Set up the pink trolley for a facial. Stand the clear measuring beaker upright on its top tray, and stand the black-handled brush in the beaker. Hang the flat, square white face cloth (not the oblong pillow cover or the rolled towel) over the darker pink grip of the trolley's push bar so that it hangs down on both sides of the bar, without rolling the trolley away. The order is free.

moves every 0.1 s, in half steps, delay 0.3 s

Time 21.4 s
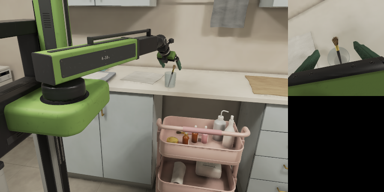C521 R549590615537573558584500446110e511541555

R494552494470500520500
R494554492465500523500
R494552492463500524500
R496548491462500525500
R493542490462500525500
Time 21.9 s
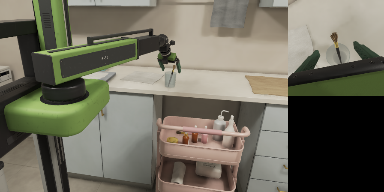C521 R548596614530583547584500446110e514541560

R493536490461500524500
R493530490461500524500
R493522490461500524500
R493516490463500524490
R494508492468500521500
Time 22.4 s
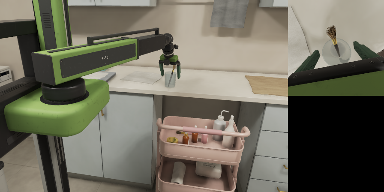C521 R547605612515596524584500446110e523541574

R497504492477500515500
R499502496485500510500
hold
hold
R500500500500500500474
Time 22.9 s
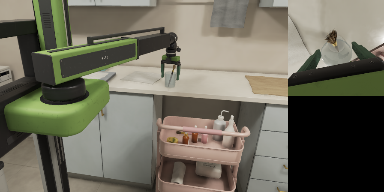C521 R546608611501600502584500446100e531541588

R500500500500500500500
hold
hold
hold
hold
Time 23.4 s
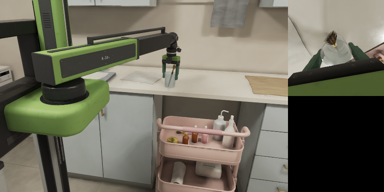C521 R546608611500600500584500446079e532541590

R500496500500500500495
R500484500e500484500
R500468500e500468500
R500460500e500460500
R500464500e500466500
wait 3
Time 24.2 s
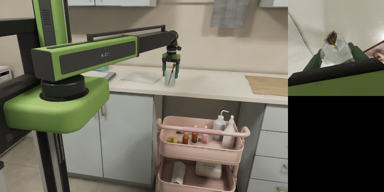C521 R546604611500600500584500446079e532537590

hold
R506500477500498500500
R512500449500496500500
R521500416500494500500
R525500393500494500500
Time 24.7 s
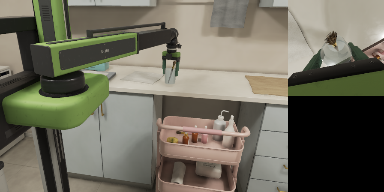C521 R546602611500600500584500446079e532534590

R524500381500494500500
R522500373500492500500
R518500371498492501500
R515500370497492499500
R511500371497492499500
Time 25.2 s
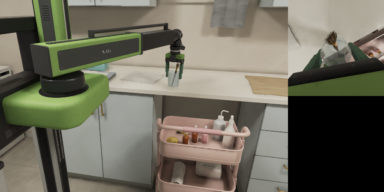C521 R550602593500600501586500450079e535534574

R508500370497492499500
R505500370500492500500
R501500370500492500500
R496500371500492500500
R492500371497492499500
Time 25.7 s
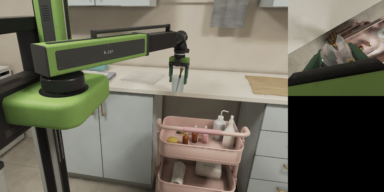C521 R552601567500600500589500455079e536534550

R487500372497492499500
R485500376498492501500
R484500396498492501500
R487500422
R492500452
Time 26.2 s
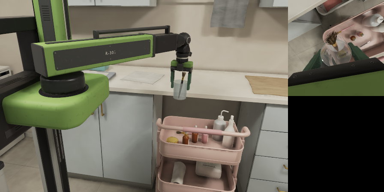C521 R551602541500600500592500460079e533534526

hold
hold
hold
hold
hold
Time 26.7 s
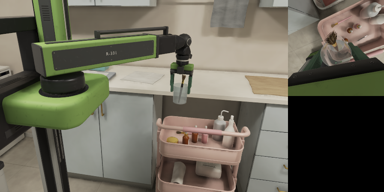C521 R549601528500600500593500463079e530534512

R500506500
R500514500e499514498
R500526500e499528498
R500540500e499540498
R500552500e499550498
R500564500e499558498
R500572500e499560498
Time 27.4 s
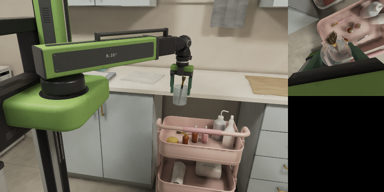C521 R549604528500600500593500463079e530536512

R500572500e499560498
R500574500e500560500
R500572500e500560500
R500574500e500560500
R500574500e500560500
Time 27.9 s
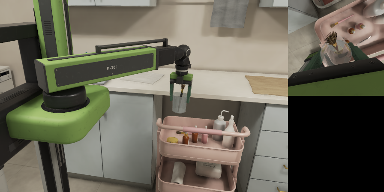C521 R549616528500600500593500463079e530547512

R500574500e500560500
R500574500e500560500
R500572500e500560500
R500574500e500560500
R500572500e500560500
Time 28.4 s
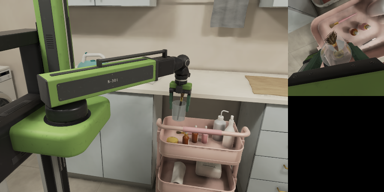C521 R549628528500600500593500463079e530560512

R500574500e500560500
R500572500e500560500
R500574500e500560500
R500572500e500560500
R500572500e500560500
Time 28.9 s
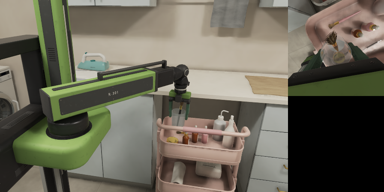C521 R549641528500600500593500463079e530572512

R500568500e500560500
R500560500e500560500
R500548500e500550500
R500532500e500532500
hold
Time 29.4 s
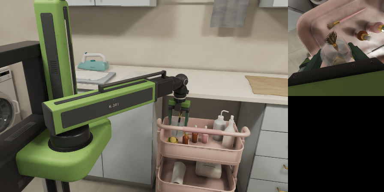C521 R549653528500600500593500463079e530585512

hold
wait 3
R502502499
hold
R500504500
R500506500
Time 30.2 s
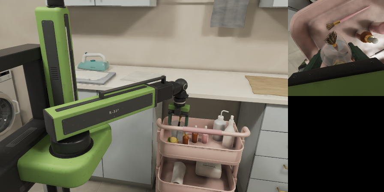C521 R549658528500600500593500463079e530591512

R500508500
R500510500
R500512500
R500512500
R500512500
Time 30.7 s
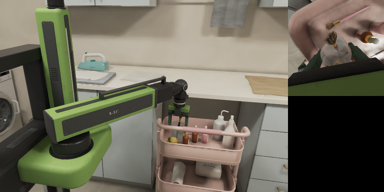C521 R549660528500600500593500463079e530592512

R500498500e500498500
hold
hold
hold
hold
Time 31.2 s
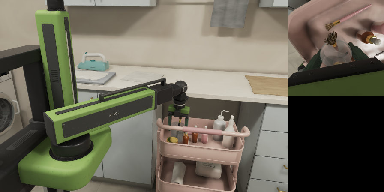C521 R549661528500600500593500463079e530594512

R500500500500500500516
R500500500
hold
hold
hold
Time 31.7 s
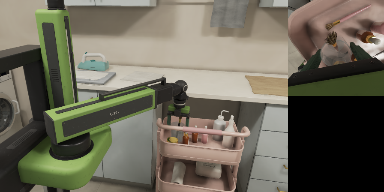C521 R549660528500600500593500463095e530593512

hold
R500498500
R500490500e500490500
R500476500e500478500
R500462500e500462500
R500446500e500452500
R500434500e500444500
R500426500e500440500
R500426500e500440500
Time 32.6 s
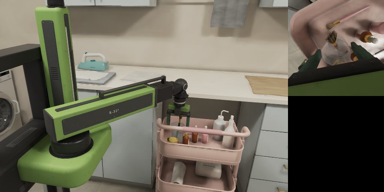C521 R549658528500600500593500463095e530591512

R502426499e500440500
R502424499e500440500
R502426499e500440500
R500428500e500440500
R500426500e500440500
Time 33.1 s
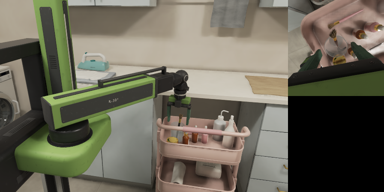C521 R549646528500600500593500463095e530579512

R500426500e500440500
R500426500e500440500
R500426500e500440500
R500428500e500440500
R500428500e500440500
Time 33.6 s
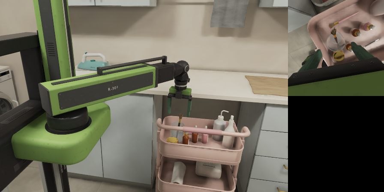C521 R549633528500600500593500463095e530566512

R500434500e500440500
R500444500e500446500
R500460500e500462500
hold
hold
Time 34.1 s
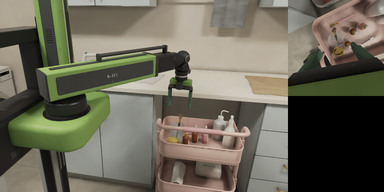C521 R549621528500600500593500463095e530554512

hold
hold
R500500526500500500460
R499500556500500500460
R496500592500502500460
R489500615500502500473
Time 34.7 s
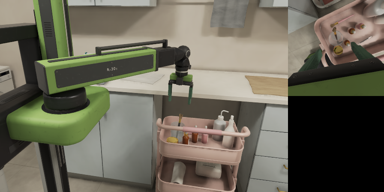C521 R549616528500600500593500463095e530549512

R484500628
R477500632
R472500636
R467500635
R461500634
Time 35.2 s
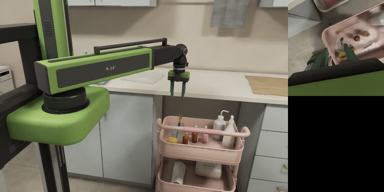C521 R548616545500600499592500462049e530549528

R457500631502502499500
R453500629
R451500628
R445500627
R441500625501502502500
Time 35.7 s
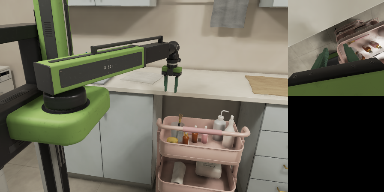C521 R541616572500600499592500462049e526549553

R436500624
R433500621
R430500618
R427500618
R423500616
